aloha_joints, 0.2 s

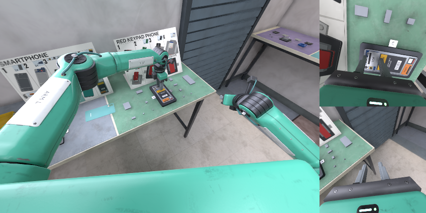R joints 0 57 -3 138 -155 81 50, 510 -388 938, 75 -14 -65, -18 -98 1, 34. L joints 90 1 -104 56 -83 78 -12, 702 -48 872, 1 0 -100, -92 -40 -1, 38. Torso joints 604. Base. Camera 130 -8 1388, 61 -4 -79, -7 -100 0
[1.566, 0.014, -1.822, 0.980, -1.442, 1.356, -0.205, 0.34, 0.000, 0.989, -0.057, 2.412, -2.706, 1.407, 0.865, 0.31, 0.604, 0.000, 0.000, 0.000]

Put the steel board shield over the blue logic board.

[1.570, 0.015, -1.820, 0.982, -1.440, 1.360, -0.205, 0.34, 0.000, 0.989, -0.057, 2.412, -2.706, 1.407, 0.865, 0.31, 0.604, 0.000, 0.000, 0.000]
